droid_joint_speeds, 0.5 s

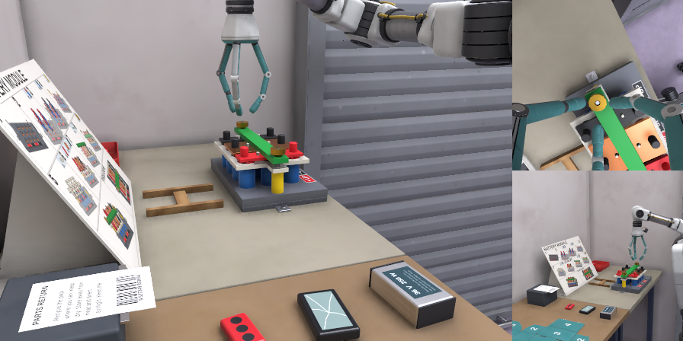R joints 93 94 -66 116 99 -107 -96, 414 -548 143, 0 0 -100, -49 87 0, 36, tips 0 -25 200, 21 12 200, -21 13 199. Torso joints 249. Base. Camera 709 389 320, -31 -90 -31, -94 33 -1

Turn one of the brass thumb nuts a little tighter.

[0.03, 0.00, -0.05, -0.01, 0.00, 0.01, -0.04, 0.79, 0.000, 0.000, 0.000, 0.000, 0.000, 0.000, 0.000, 0.000, 0.000, 0.000, 0.000, 0.000, 0.000]
